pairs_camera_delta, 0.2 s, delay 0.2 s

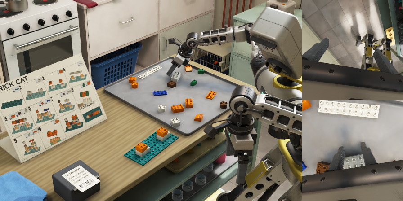R 97 -147 2240, -47 65 59, 33 -50 80, 40. L 230 178 1237, 0 85 52, -9 -52 85, 110. Base. Camera 1081, 0 -85 -52

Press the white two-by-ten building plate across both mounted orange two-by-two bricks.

R: position x=-74 y=-20 z=+23 rotation rx=-0.2 ry=+11.9 rz=+7.2 | L: position x=+0 y=+0 z=+0 | base forward=+0 left=+0 turn_left=+0.0
